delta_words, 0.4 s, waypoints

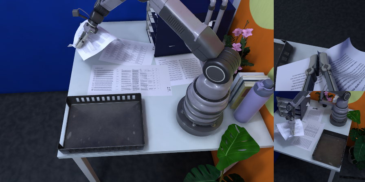R -268 653 748, -60 70 -38, -49 4 87, 2. Camera 857, 0 81 59, 100 0 0

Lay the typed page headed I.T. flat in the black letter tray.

R right 11 up 79 near 46 tipnear 2 cw 5 tipright 2 close 1
